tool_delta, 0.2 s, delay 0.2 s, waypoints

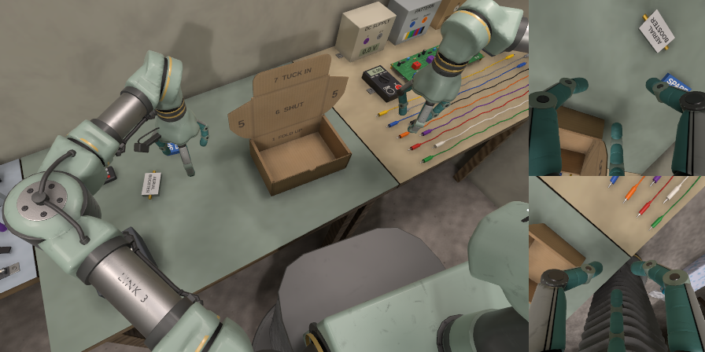R 364 562 509, -1 100 1, 64 1 -77, 44, tips 0 -30 146, 26 15 146, -26 15 146. L -185 619 440, -1 100 0, -98 -1 21, 86, tips 0 51 147, 44 -25 147, -44 -26 147. Base. Camera 763, 1 85 52, 100 -1 0

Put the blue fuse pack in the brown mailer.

R500490504499500501499t500500500i500500500m501500500 L494507507501501501501t500500500i500500500m500500500 B552517475
